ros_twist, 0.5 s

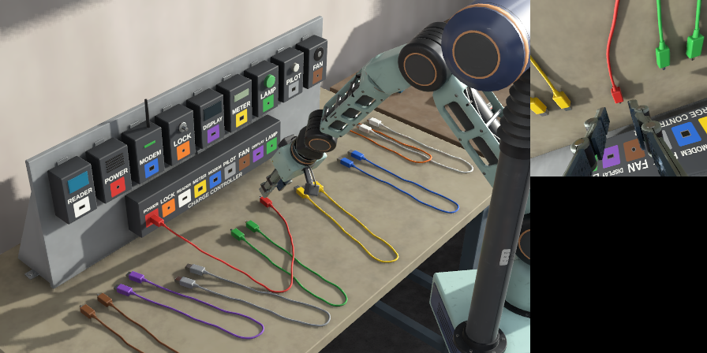R 504 414 69, 49 28 -82, -50 87 0, 32. Base. Camera -1042 616 1209, 81 -9 -58, -12 -99 0

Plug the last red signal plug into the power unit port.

twist: {linear: {x: 0.008, y: 0.002, z: -0.007}, angular: {x: 0.00, y: 0.00, z: 0.00}}
gripper: {position: 0.032}
cmd_vel: {linear: {x: 0.000, y: 0.000}, angular: {z: 0.000}}
